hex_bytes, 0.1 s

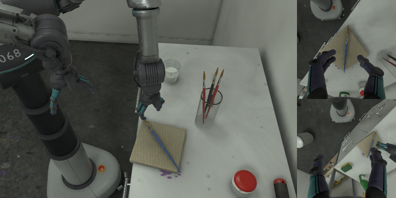R -170 454 348, 0 100 0, 77 0 64, 83, tips 0 -50 96, 8 49 97, -8 49 97. L 6 622 427, 1 100 0, 86 -1 51, 40, tips 0 26 96, 8 -25 97, -8 -25 97. Camera 1607, 0 79 61, 100 0 0

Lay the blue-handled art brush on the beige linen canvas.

8008008008008008000008008008008008008008008008007FE8037F980080080083C800800800800800800800800800
